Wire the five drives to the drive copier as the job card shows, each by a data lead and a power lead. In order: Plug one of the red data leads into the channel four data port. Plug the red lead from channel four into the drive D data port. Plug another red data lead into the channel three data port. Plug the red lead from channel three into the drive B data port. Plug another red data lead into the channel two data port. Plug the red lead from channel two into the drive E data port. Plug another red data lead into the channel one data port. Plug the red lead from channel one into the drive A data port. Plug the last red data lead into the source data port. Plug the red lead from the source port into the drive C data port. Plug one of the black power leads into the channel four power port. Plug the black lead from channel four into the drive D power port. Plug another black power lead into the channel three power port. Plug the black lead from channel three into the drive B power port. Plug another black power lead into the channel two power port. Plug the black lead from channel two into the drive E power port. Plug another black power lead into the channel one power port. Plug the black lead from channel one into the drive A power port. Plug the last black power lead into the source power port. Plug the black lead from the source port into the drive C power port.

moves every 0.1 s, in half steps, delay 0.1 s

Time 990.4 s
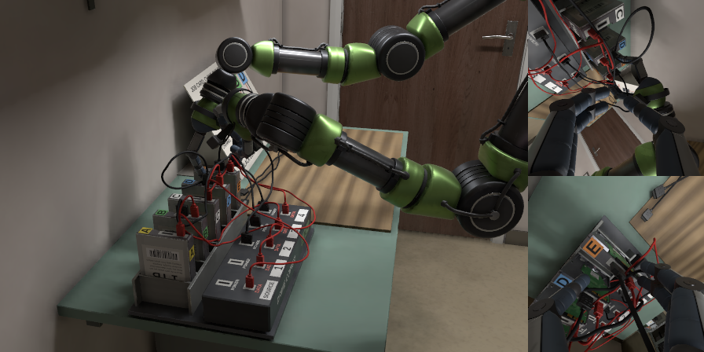C526 R476632534509599504583490556079t500448643i512548646m488542646e572576551 L486604503479564573436434539020t500519645i512483647m488483647e590612453

R503486500t500508502i500495500m500501500
R504474501 L504498501
R504464501
R504460501
R504454501
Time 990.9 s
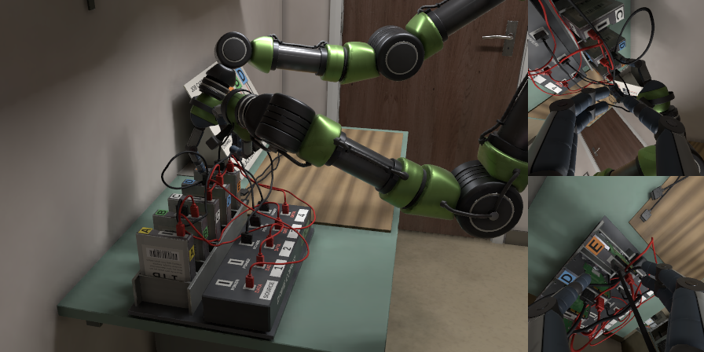C526 R476628534509599504582490556070t500456645i512543646m488543646e572576551 L486604503479564573436434539020t500519645i512483647m488483647e590612453

R504450501
R503446503
R503448503
R504460501
hold
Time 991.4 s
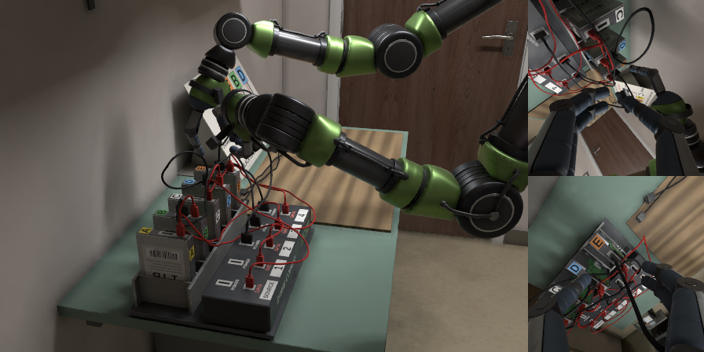C526 R476618534509599504583490556070t500456645i512543646m488543646e571574551 L486604503479564573436434539020t500519645i512483647m488483647e590612453

hold
hold
hold
hold
hold
hold
L501498501
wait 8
R499474524496498507500
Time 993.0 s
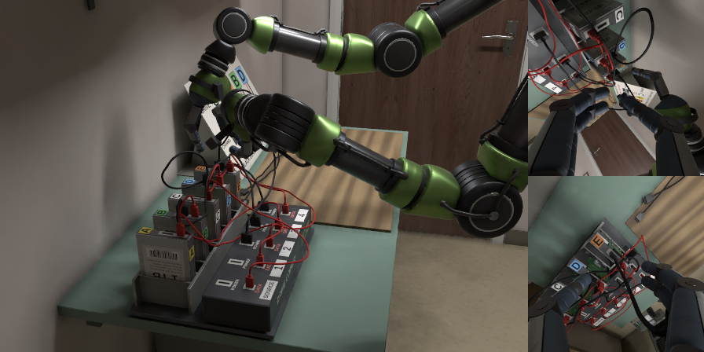C526 R476617534509599504583490556070t500456645i512543646m488543646e571574550 L486604503479564573436434539020t500519645i512483647m488483647e590612453

R498450551495498514500
R504434582490496519500
R516434602489496520500
R537450611489496520500
R554466614490496521500
